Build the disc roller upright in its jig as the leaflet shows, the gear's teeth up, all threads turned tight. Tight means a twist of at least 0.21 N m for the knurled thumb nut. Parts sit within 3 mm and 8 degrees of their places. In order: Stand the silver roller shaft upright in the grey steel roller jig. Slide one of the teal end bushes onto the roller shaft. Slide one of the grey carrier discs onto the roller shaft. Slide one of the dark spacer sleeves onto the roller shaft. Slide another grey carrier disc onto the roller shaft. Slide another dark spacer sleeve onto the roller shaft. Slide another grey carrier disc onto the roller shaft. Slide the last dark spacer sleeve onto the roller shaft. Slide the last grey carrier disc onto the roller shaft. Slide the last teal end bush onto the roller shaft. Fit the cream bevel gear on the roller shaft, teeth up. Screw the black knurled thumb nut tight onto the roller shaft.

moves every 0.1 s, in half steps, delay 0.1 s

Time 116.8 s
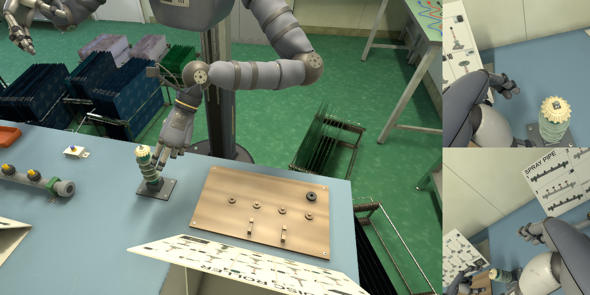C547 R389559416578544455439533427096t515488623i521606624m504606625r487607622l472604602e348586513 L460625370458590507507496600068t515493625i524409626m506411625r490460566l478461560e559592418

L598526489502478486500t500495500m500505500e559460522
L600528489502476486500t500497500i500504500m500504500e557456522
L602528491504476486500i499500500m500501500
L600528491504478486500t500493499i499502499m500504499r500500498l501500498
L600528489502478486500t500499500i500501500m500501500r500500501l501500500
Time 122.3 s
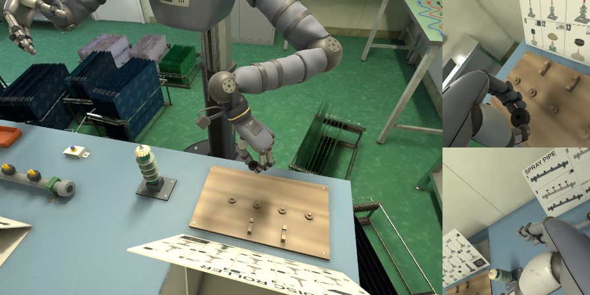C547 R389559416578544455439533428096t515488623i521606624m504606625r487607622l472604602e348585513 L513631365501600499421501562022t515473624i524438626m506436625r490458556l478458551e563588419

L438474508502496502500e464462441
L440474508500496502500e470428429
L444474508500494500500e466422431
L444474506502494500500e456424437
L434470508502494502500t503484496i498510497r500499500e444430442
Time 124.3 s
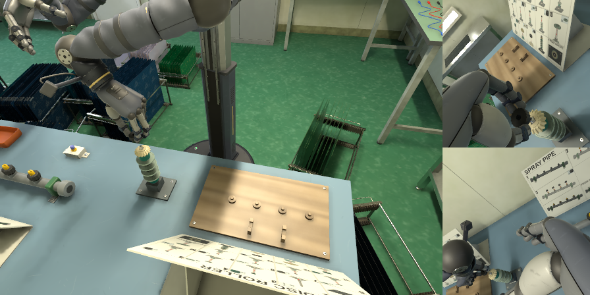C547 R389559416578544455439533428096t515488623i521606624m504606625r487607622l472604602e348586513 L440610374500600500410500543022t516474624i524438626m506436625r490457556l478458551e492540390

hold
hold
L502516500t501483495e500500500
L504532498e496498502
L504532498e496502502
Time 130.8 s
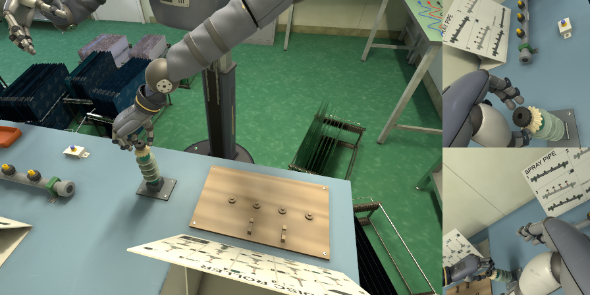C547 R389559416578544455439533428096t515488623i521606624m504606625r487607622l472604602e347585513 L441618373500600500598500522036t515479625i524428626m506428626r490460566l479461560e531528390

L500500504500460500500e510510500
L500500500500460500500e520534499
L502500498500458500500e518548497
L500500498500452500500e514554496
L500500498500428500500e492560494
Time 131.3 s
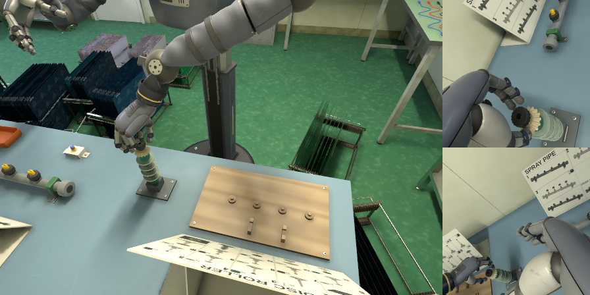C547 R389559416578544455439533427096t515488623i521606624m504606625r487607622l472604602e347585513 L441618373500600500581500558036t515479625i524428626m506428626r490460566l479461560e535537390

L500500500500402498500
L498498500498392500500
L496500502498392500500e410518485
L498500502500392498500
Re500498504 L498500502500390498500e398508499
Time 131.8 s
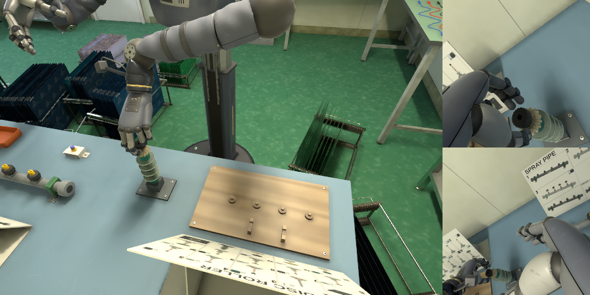C547 R389559416578544455439533428096t515488623i521606624m504606625r487607622l472604602e347585513 L441618373499600500497500600036t515479625i524428626m506428626r490460566l479461560e517546387

L500502502500390498500e400510505
Re502502498 L500500500500392498500
L500502502502392498500e416502513
L500502502502402498500e424472514
L498496500500442498500
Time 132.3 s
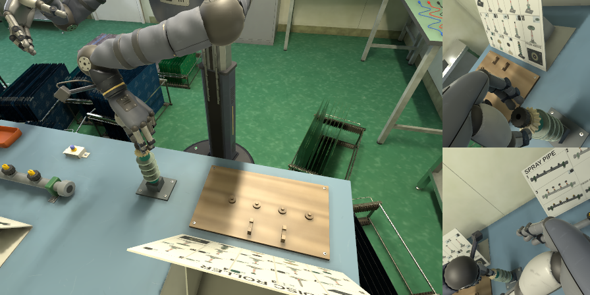C547 R389559416578544455439533428096t515488623i521606624m504606625r487607622l472604602e348585513 L441618373500600500411500546036t515479625i524428626m506428626r490460566l479461560e495546389

hold
L502498500500498500500
hold
hold
Lt500494500i500507500m500505500
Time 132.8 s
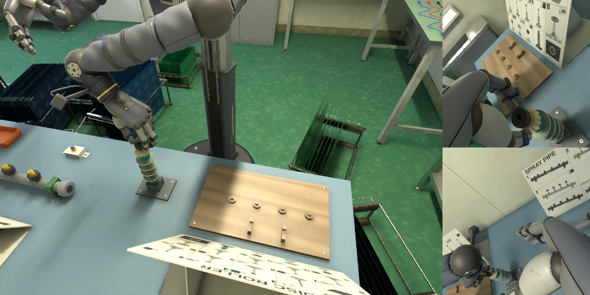C547 R389559416578544455439533428096t515488623i521606624m504606625r487607622l472604602e348586512 L441618373500600500410501544036t515479625i524428626m506428626r490460566l479461560e493546390

hold
Lt500494500i500508500m500506500
Lt500495500i500507500m500506500
Lt500500499i500503500m500506500
Lt501495499i499504499m500502499
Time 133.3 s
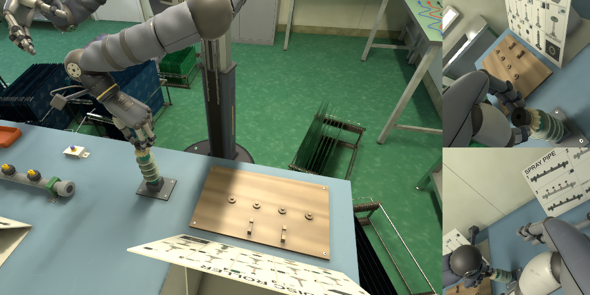C547 R389559416578544455439533427096t515488623i521606624m504606625r487607622l472604602e348586512 L441618373501600500410501544024t515475625i524436627m506435626r490460566l479461560e493546390

Lt501488497i499505498m500503498r500500498l500500498
Lt502482495i499507497m500504497r500500497
L498498500500510500500i499508497m500506497l501500497
L500498500500550502500t502484496i498509497m500507497r500500497l501499497e520476495
L502498500500588502500r500500497
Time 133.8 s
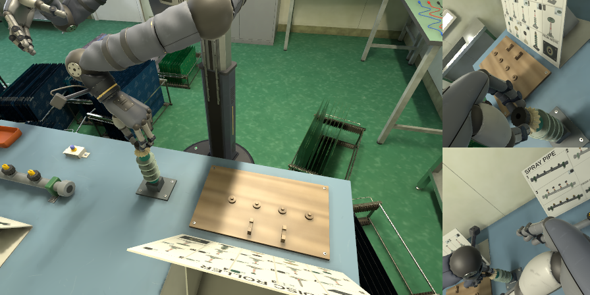C547 R388559416578544455439533427096t515488623i521606624m504606625r487607622l472604602e348586512 L441618373500600500424500565022t516473624i524436626m507435625r490460562l479460556e495544389

L502498500500606500500r500500497l500500498
L502498500500608500500t500485496r500500497l500500498e574470490
L502498500500608500500
L500500500500608500500r500499497l500499498e588476499
L500498500500608502500
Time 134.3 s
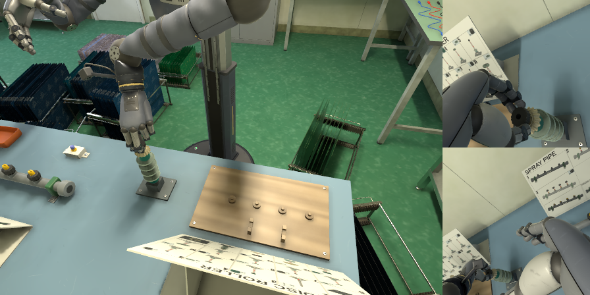C547 R389559416578544455439533427096t515488623i521606624m504606625r487607622l472604602e348586513 L441618373501600500517500599022t516473624i524436626m507436625r491459558l479460553e515536387

L500498500500608502500e590484509
L502498500500602500500r499499499l500499498
L502500500502594500500
L500500498502574502500e528478509
L500498498500550502500t499485496r500499499
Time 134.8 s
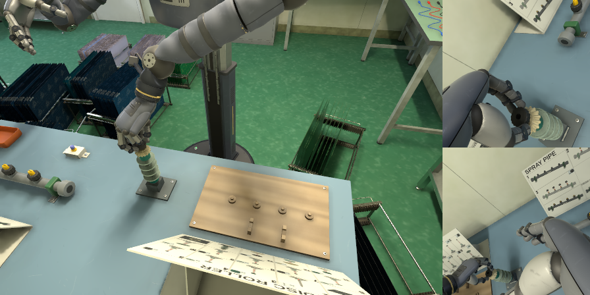C547 R389559416578544455439533427096t515488623i521606624m504606625r487607622l472604602e348586513 L441618374501600500582499557022t516473624i524436626m507436625r490458557l478459551e532531390

L498498498500538502500e488462506
L498500498502534500500
L500498498500534500500
L502498498500534500500e496496500
L500498498500536500500
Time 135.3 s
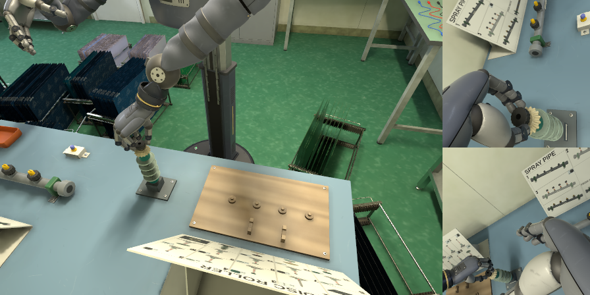C547 R388559416578544455439533428096t515488623i521606624m504606625r487607622l472604602e348586512 L441618374501600500597499526022t515473624i524436626m507436625r490458556l478459551e528524391

L500500498500540500500e538568493
L502498498500544502500
L502498498500544500500e524572497
L500500500500544500500
L500500502500556500500
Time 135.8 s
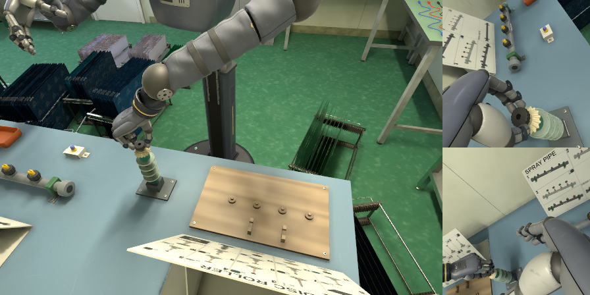C547 R389559416578544455439533428096t515488623i521606624m504606625r487607622l472604602e348586512 L441618373501600500599499487022t515473624i524436626m507436625r490458556l478459551e534541389

L500498502500576500500
L500500500500590500500e438534488
L498500500500600502500
L498500500500608500500e398518493
L498500500500610500500
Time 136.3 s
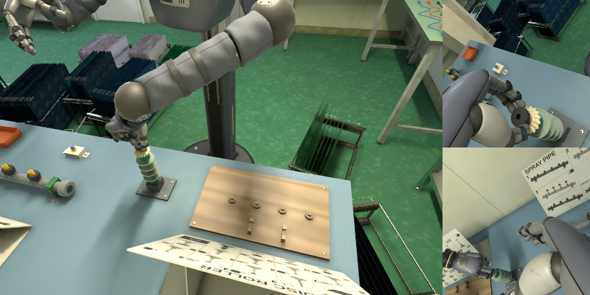C547 R389559416578544455439533428096t515488623i521606624m504606625r487607622l472604602e348586512 L441618373500600500555501416022t515473624i524436626m507436625r490458556l478459551e518550387

L498500502498610498500
L500500502498610498500e391498514
L500500500498610498500
L500498498496610498500
L500498500498596498500e437488516
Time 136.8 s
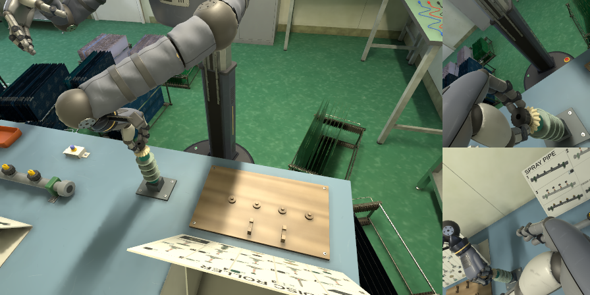C547 R389559416578544455439533428096t515488623i521606624m504606625r487607622l472604602e348586513 L441618374499600501456500410022t515473624i524437626m507436625r490458556l478459551e491551390

L500498498498556498500
hold
hold
hold
hold
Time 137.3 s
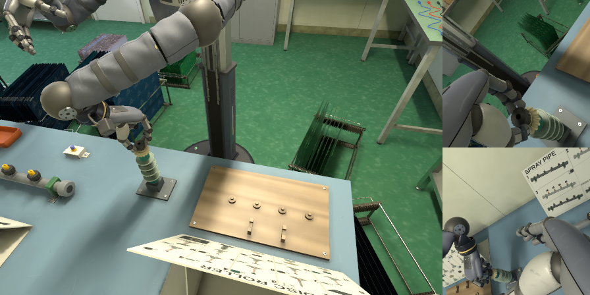C547 R389559416578544455439533428096t515488623i521606624m504606625r487607622l472604602e347586512 L441618373500600501436500423022t515473624i524437626m507435625r490458556l478459551e487550391

Lt499486496i499508498m499506498
L500498502t499494498i500504499m500503499
L502498502500498500500t500501500i500499500m500499500
L502498500500490500500t500502500i500498500m501498500
L502498500500454500500t500502500i499497500m500497500
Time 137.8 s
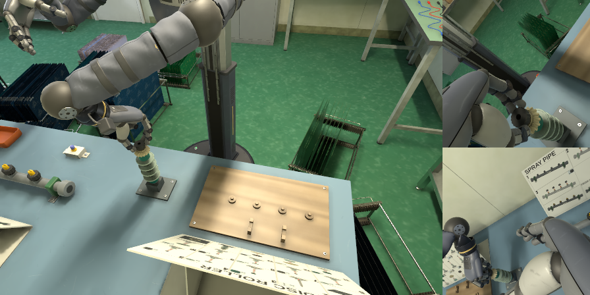C547 R389559416578544455439533428096t515488623i521606624m504606625r487607622l472604602e347586512 L441618374500600500442500419026t514475624i524435626m507433625r490458556l478459551e488550391

L500498500500414500500t500503500i500496500m500496500e550504488
L502500498500394500500t500505500i500493500m500495500r500502502l500501502
L502500498500392500500t500503500r500502506l500502505
L504500500500392500500i500497500m500498500e605498485
L502500502500390502500
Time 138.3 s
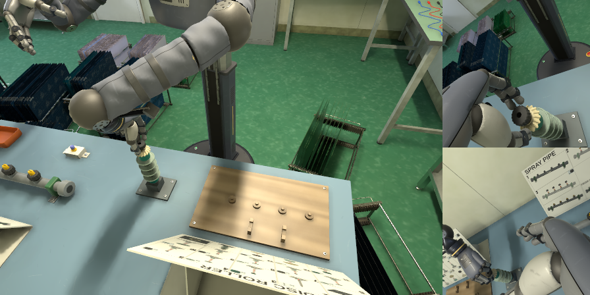C547 R389559416578544455439533428096t515488623i521606624m504606625r487607622l472604602e348586513 L441618373501600500526499403036t514479624i524428626m507428625r490460561l478461555e508551387

L500498502500390502500r500500502l501500502e614488500
L500498502502392502500t501499500r500500502
L502498502502400502500r500500502l501500502e590472511
L502500500500408502500r500500502l500500502
L500500500500420502500r500500502
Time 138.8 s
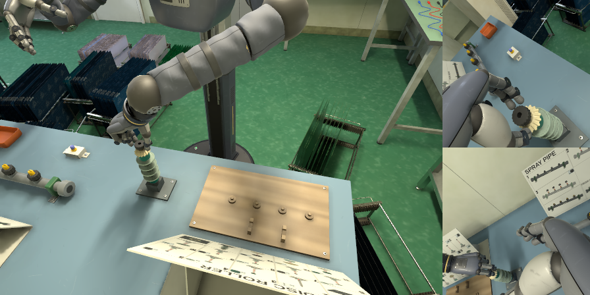C547 R389559416578544455439533427096t515488623i521606624m504606625r487607622l472604602e348586512 L441618373501600500594499467035t515478624i524428626m507428625r490460564l479461558e532545389

L498500502500438502500r500500502l500500502e522458507
L500500502500450500500
L500500502500454500500
L500500502500456500500
L500498502500456500500e494474502
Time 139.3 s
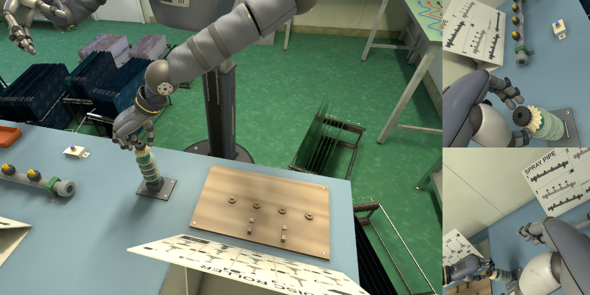C547 R389559416578544455439533427096t515488623i521606624m504606625r487607622l472604602e348586512 L441618373500600500598500520035t515478624i524428626m507428625r490460566l479461560e534533390

L500500502500454500500e508508500
L500500500500452500500e514532498
L500500498500452500500e512542498
L502500498500448500500e506544498
L500500500500432500500
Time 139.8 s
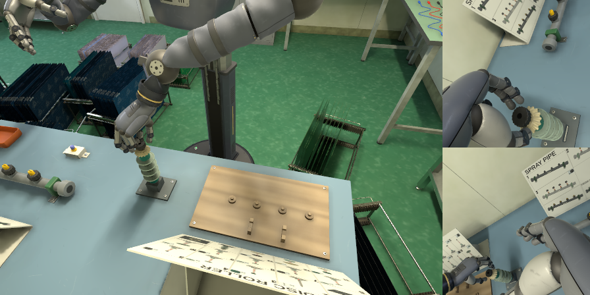C547 R389559416578544455439533428096t515488623i521606624m504606625r487607622l472604602e348586513 L442618373500600501577499563035t515478624i524428626m507428625r490460566l479461560e536540390

L498498500500414500500
L498500500500402500500
L498500500500394498500e414514485
L498500500500392498500
L498500500500392498500
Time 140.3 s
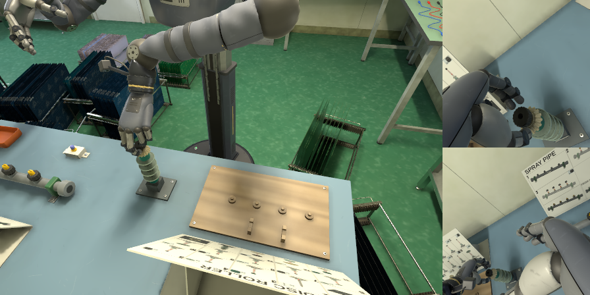C547 R389559416578544455439533428096t515488623i521606624m504606625r487607622l472604602e348586512 L441618373499600501503500600035t515478624i524428626m507428625r490460566l479461560e520546387

L500502502500390498500e402526503
L500502502500390498500e410518507
L500502504502392498500e410500511
L500502504504396496500e420470513
L498498502502428498500e444466510
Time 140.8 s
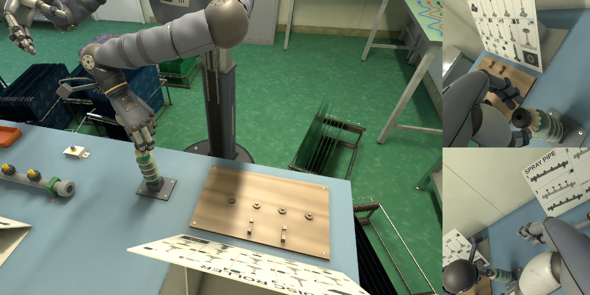C547 R389559416578544455439533428096t515488623i521606624m504606625r487607622l472604602e348586513 L441618373500600500413500549035t515478624i524428626m507428625r490460566l479461560e496548389

L498496500500470500500
hold
hold
hold
hold
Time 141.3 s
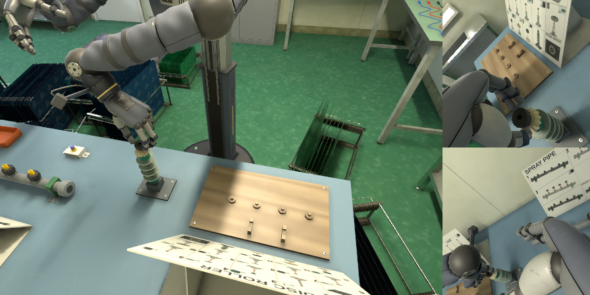C547 R389559416578544455439533427096t515488623i521606624m504606625r487607622l472604602e347586512 L441618373499600500410499544035t515478624i524428626m507428625r490460566l479461560e494546389

L498502500t500495500i500507500m500505500
L500504500e498492500
Li500507499m500505500e496490502
Lt500496500i500507499m500505500
Lt500501500i500506500m500505500
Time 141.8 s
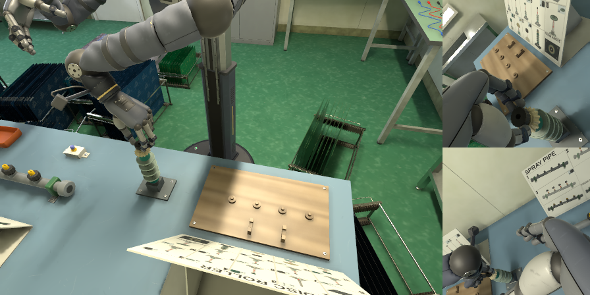C547 R389559416578544455439533427096t515488623i521606624m504606625r487607622l472604602e348586513 L441618373499600500410499544024t515475625i524436626m507434626r490460566l479461560e493545390

Lt500499500i499500500m500501500
Lt500493498i499501499m500502499r500500499l500500499
Lt501485496i499503498m500503498r500500497l500500497
Lt501484496i499507498m499506497l501500497
Lr500500497
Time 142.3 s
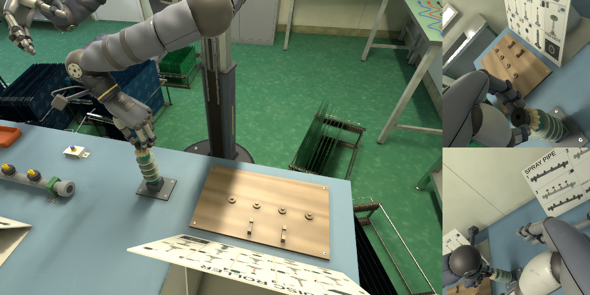C547 R389559416578544455439533428096t515488623i521606624m504606625r487607622l472604602e348586512 L441619373499600500410499544022t515473624i524436625m506435625r490460563l479461557e493545390

Li499508498m499507497r500500497l501499498
Ll501500498
L500498502500522500500i499507498r500500497l500500498
L500498500500564500500r500500497l500500498
L502500500500596500500e552468490
L502500502500606500500r500499497l500499498
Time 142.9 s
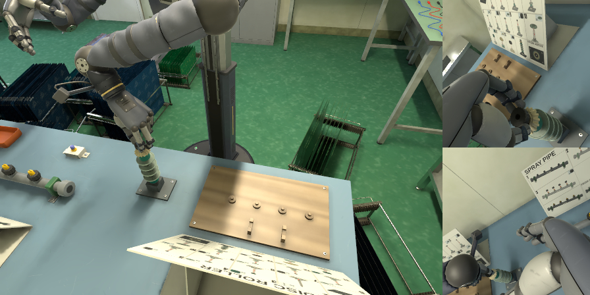C547 R389559416578544455439533427096t515488623i521606624m504606625r487607622l472604602e348586513 L441619373500600501444499583022t516473624i524436625m505435625r490460559l479460553e499541388

L502498502500608500500
L502498500500608502500e588476495
L502500500500608502500t499487497m501506498r500499499l500499499e590472501
L502500500500610502500
L502498500500608502500e586488511
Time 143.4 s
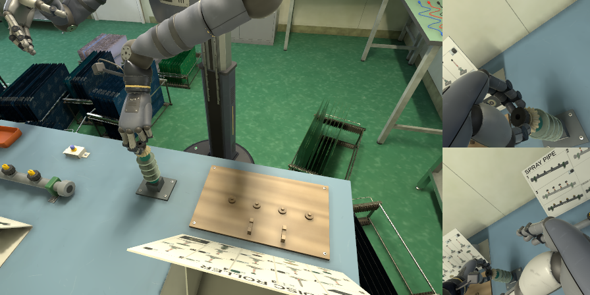C547 R389559416578544455439533427096t515488623i521606624m504606625r487607622l472604602e348586512 L441619374500600501533499594022t516473624i524436625m506435625r490459557l478459552e522535388

L502500500500602502500r499499499
L502500500500592502500e544476511
L502500498500566502500
L500500498500544502500
L500500498500536500500
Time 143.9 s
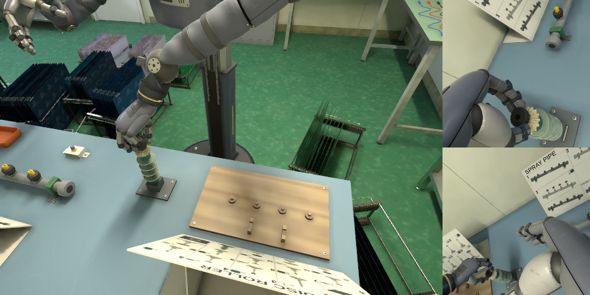C547 R389559416578544455439533428096t515488623i521606624m504606625r487607622l472604602e348586512 L441619374500600500588500548022t516473624i524436625m507435625r490458556l478458551e531529390

L500500498500534500500
L500500498500534500500e482478501
L500500496500534500500e500506498
L500500498500538500500
L500500500500542500500e540572495
